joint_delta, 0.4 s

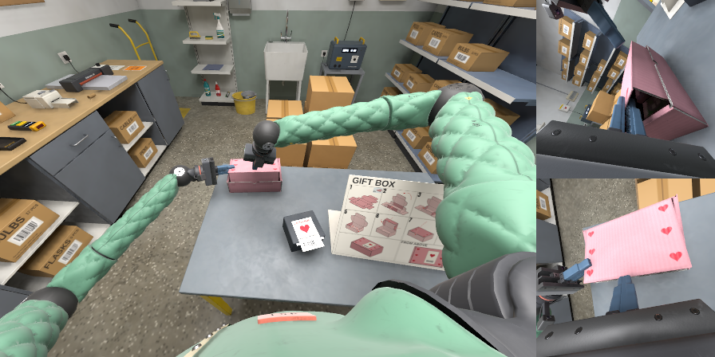R joints 88 46 -102 125 -119 68 -81, 674 -94 163, 35 16 -92, -18 -96 -24, 0. L joints 31 35 -45 101 114 -42 -140, 742 1 109, 13 -98 -14, -31 10 -95, 5. Torso joints 719. Base. Head -13 47. Camera 138 -20 678, 66 -16 -74, -23 -97 0

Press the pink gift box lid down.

R500470493410589518411501 L500502500501502497502520 B500500499
